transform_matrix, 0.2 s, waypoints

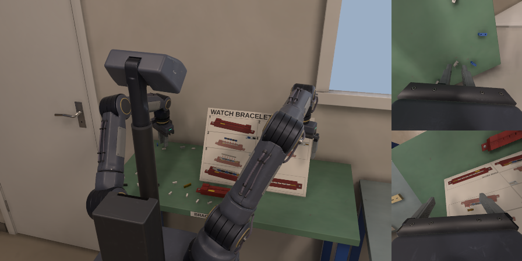R 441 -378 181, 0 0 -100, 26 97 0, 110. L 615 225 37, 13 7 -99, 52 85 13, 24. Base. Camera -766 -379 887, 84 27 -47, 29 -96 -3
right matrix: -0.967 0.256 -0.003 0.441 0.256 0.967 -0.001 -0.378 0.002 -0.002 -1.000 0.181; gripper: 0.110
left matrix: -0.846 0.517 0.130 0.615 0.528 0.846 0.073 0.225 -0.072 0.130 -0.989 0.037; gripper: 0.024
base: 0.000 0.000 0.000

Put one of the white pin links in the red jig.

right matrix: -0.967 0.255 -0.003 0.441 0.255 0.967 -0.001 -0.378 0.003 -0.002 -1.000 0.181
left matrix: -0.767 0.635 0.092 0.615 0.640 0.766 0.052 0.225 -0.038 0.099 -0.994 0.039
